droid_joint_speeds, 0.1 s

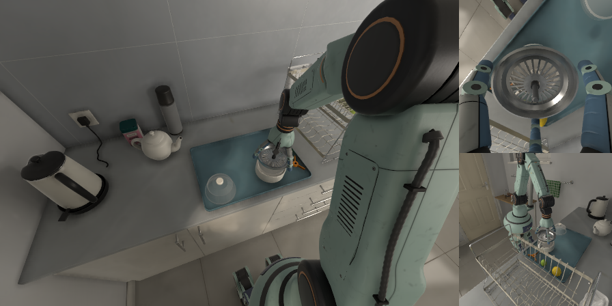R joints 19 15 114 6 42 -40, 400 -134 129, 2 2 -100, 96 29 3, 142, tips 0 -83 147, 71 41 147, -71 41 147. Torso joints 271. Base. Camera 45 185 675, 60 -21 -77, -33 -95 0

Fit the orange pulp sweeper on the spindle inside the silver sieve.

[0.00, -0.05, -0.01, -0.01, 0.06, 0.01, 0.00, 0.000, 0.000, 0.000, 0.000, 0.000, 0.000, 0.000, 0.000, 0.000, 0.000, 0.000, 0.000, 0.00]
